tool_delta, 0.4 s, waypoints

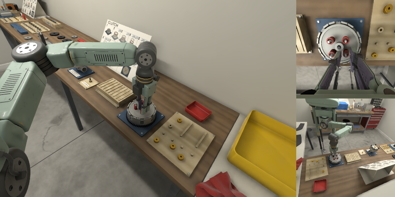R 11 452 451, 0 100 0, 74 0 -68, 24. Base. Camera 547, 5 66 75, 100 -8 0

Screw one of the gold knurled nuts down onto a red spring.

R487541462500500500504 B500500500
